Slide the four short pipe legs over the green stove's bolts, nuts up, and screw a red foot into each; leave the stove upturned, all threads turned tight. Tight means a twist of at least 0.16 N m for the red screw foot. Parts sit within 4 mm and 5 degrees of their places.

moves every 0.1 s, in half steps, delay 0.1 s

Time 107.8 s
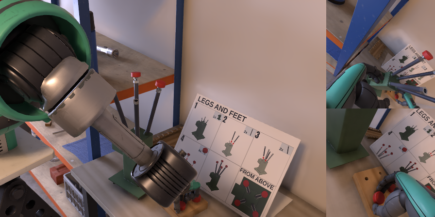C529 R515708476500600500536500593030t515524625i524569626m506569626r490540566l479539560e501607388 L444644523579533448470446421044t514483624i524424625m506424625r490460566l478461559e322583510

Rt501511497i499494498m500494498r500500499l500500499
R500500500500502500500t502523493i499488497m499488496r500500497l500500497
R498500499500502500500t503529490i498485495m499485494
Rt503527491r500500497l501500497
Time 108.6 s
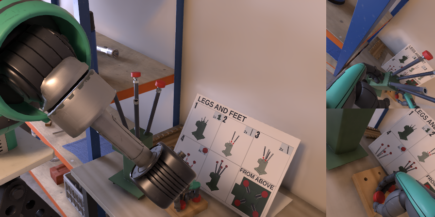C529 R515707476500600500538500592023t515527624i524566625m506567625r490540560l479540555e501607387 L444644523579533448470446421044t514483624i524424625m506424625r490460566l478461559e322583510

R500472500t501510498i499495499m500495499l500500498
R500470500t500507498i500496499m500496499r500501498l500501498
R500474500t500506499i500497500m500497499
R500480500t500505499r500501499l500501499
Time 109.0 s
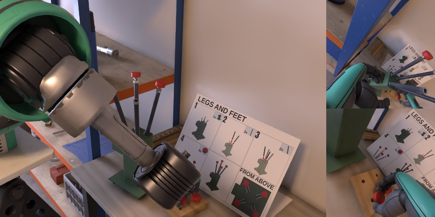C529 R515702476500600500538500592025t515527624i524566625m506567625r490541558l479540552e503605385 L444644523579533448470446421044t514483624i524424625m506424625r490460566l478461559e322583510

R500488500t500506499i499497499r499502500
Rt500506499
Rt500505499i499498499m500498499r500501501l500500501
Rt501506498m500497499r500500501
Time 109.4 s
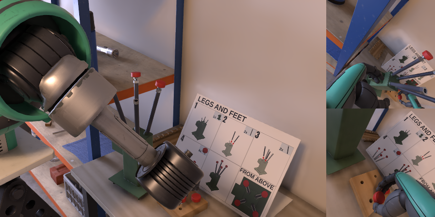C529 R515700476500600500538500592025t515526625i523566625m506567625r490542558l478541552e504604384 L444644523579533448470447421044t514483624i524424625m506424625r490460566l478461559e322583510

Rt501508498i500496499m500496499
R497490501500498500500t501512497i500494499m500494498r500500499l501500499
R496476500503494499500t501517496i499492498m500492497
R493450501503488499500t501518495i499491498m500491497r500501498
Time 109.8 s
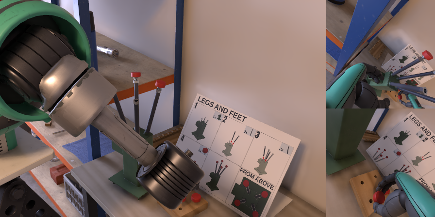C529 R515698476500600500537499593024t515527624i524566625m506567625r490542558l479541552e505603383 L444644523579533448470446421044t514483624i524424625m506424625r490460566l478461559e322583510

R488424504505480498500l500501499e536454476
R482402508507474499500t501514496i499493498m500492497
R475392507507472499500t501512497i498494498m500494498
R470386510505470498500t501510498i499495499m500495499r500500499
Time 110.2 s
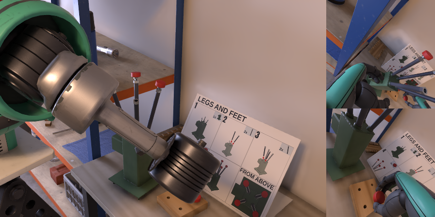C529 R512681478502600505522495597024t514527624i524565625m506567625r490543556l478542551e512593377 L444644523579533448470446421044t514483624i524424625m506424625r490460566l478461559e322583510

R468386511505470498500t501509498i499496499
R464386514507468499500
R462388513507468499500t501507498i499496499m500496498
R462386515507470499500t501506499i499497499r500500501l500499501
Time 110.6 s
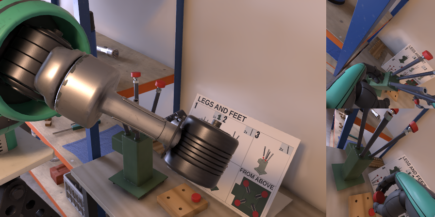C529 R505658481503599511500489599025t515526624i524566625m506567626r490543556l478542551e517581373 L444644523579533448470447421044t514483624i524424625m506424625r490460566l478461559e322583510

R459388516507470499500t501505499m500497499
R456388519507470499500t501509498i499496499m500496499r500499501e518450503
R455390521507468499500t501513497i499494499m500494498
R455390521507468499500t501514497r500500499
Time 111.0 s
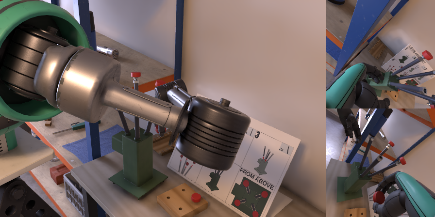C529 R497636484502599516480485597025t515526624i523566625m506567625r490542557l478541552e521572373 L444644523579533448470446421044t514483624i524424625m506424625r490460566l478461559e322583510

R452392524507468499500t501513497l500501499
R450402527508470497500t500511497
R447418535506470496500t500508498i500495498m500496498r500501499
R451448536505474498500t500507499i500496499m500496499l501500500
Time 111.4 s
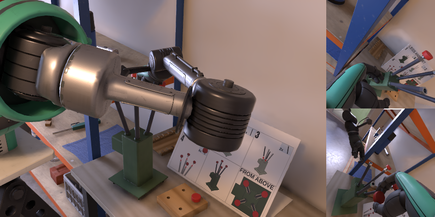C529 R488618489500598521462481590024t515527624i523566626m506567625r490542556l478542551e522568376 L444644523579533448470447421044t514483624i524424625m506424625r490460566l478461559e322583510

R460484536504478500500t500506499i500497499m500497499r500500501l501499501
R476510527504486500500t501509498i499496499m500496499
R489520517
R497518507t501508498i499497499
